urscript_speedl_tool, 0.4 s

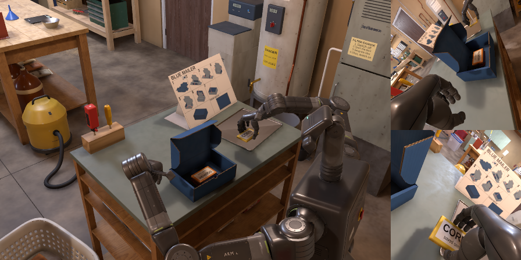R 252 902 1331, -2 100 2, -75 -3 66, 53, tips 15 12 124, 20 80 125, 4 80 125, -12 79 122, -28 75 109. L -130 866 942, -3 99 12, -26 11 -96, 24, tips 15 -27 125, 21 -66 126, 4 -66 126, -13 -67 122, -28 -69 109. Base. Camera 1874, 1 55 83, 100 -2 0

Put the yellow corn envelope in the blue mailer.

speedl(in_tool([0.188, -0.140, -0.024, 0.00, 0.01, 0.15]), a=5) # right
rq_move(153) # right
set_thumb([0.003, -0.001, 0.000]) # right
set_index([-0.001, -0.002, 0.000]) # right
set_middle([-0.001, -0.003, 0.001]) # right
set_ring([-0.003, 0.001, 0.000]) # right
set_little([0.000, 0.000, 0.000]) # right
speedl(in_tool([0.000, 0.001, 0.000, 0.00, 0.00, 0.00]), a=5) # left
rq_move(191) # left
set_thumb([0.000, 0.000, 0.000]) # left
set_index([0.000, 0.000, 0.000]) # left
set_middle([0.000, 0.000, 0.000]) # left
set_ring([0.000, 0.000, 0.000]) # left
set_little([0.000, 0.000, 0.000]) # left
set_base([0.000, 0.000, 0.000])
